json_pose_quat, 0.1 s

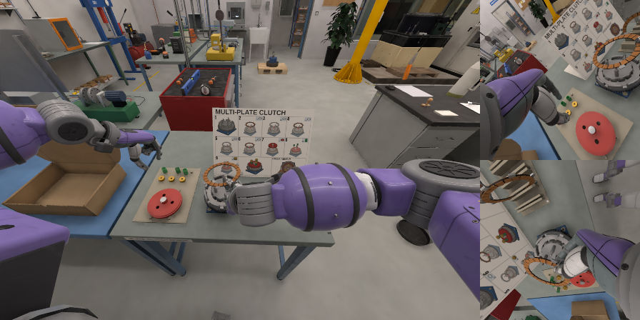R 370 125 1027, 72 65 -24, -18 -17 -97, 0, tips 15 39 124, 23 51 126, 7 52 125, -10 43 56. L 368 381 1073, 0 0 -100, -98 22 0, 22, tips 15 -21 125, 15 -72 126, 6 -43 74, -10 -40 66. Base. Head 14 45. Camera 83 19 1437, 69 17 -70, 24 -97 0
{"right": {"position": [0.370, 0.125, 1.027], "rotation": [0.561, -0.721, 0.320, -0.252], "gripper": 0.000, "thumb": [0.015, 0.039, 0.124], "index": [0.023, 0.051, 0.126], "middle": [0.007, 0.052, 0.125], "ring": [-0.010, 0.043, 0.056]}, "left": {"position": [0.368, 0.381, 1.073], "rotation": [0.000, 0.624, -0.781, -0.003], "gripper": 0.022, "thumb": [0.015, -0.021, 0.125], "index": [0.015, -0.072, 0.126], "middle": [0.006, -0.043, 0.074], "ring": [-0.010, -0.040, 0.066]}, "base": [0.000, 0.000, 0.000], "head": [0.240, 0.779]}

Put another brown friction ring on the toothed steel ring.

{"right": {"position": [0.370, 0.125, 1.017], "rotation": [0.558, -0.727, 0.318, -0.244], "thumb": [0.020, 0.070, 0.109], "index": [0.019, 0.035, 0.118], "middle": [0.005, 0.037, 0.116]}, "left": {"gripper": 0.021, "thumb": [0.015, -0.021, 0.124], "index": [0.016, -0.073, 0.125]}}
